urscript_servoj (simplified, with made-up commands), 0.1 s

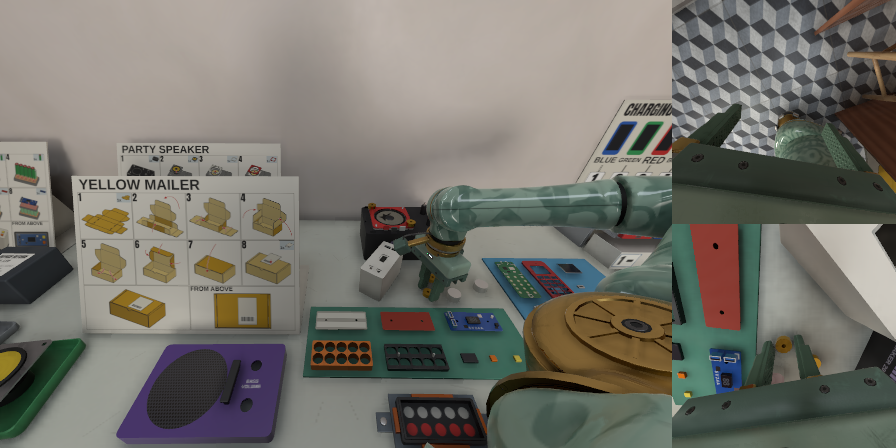R joints 80 108 -81 130 113 -89 -18, 312 -469 840, 1 0 -100, 92 -40 1, 28. L joints 47 66 -71 114 78 -81 84, 380 327 640, 0 -1 -100, 17 -99 0, 110. Torso joints 215. Base. Head -44 34. Camera 185 -62 1267, 60 -58 -56, -69 -72 0
right: servoj([1.3914, 1.8912, -1.4095, 2.2614, 1.9672, -1.5452, -0.3141])
right: rq_move(191)
left: servoj([0.8132, 1.1507, -1.2395, 1.9845, 1.3647, -1.4113, 1.4581])
left: rq_move(0)
set_torso([0.215])
set_base([0.000, 0.000, 0.0000])
set_head([-0.7663, 0.5930])

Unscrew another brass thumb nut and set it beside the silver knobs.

right: servoj([1.3920, 1.8967, -1.4001, 2.2662, 1.9776, -1.5540, -0.3118])
right: rq_move(175)
set_base([0.000, 0.000, 0.0003])
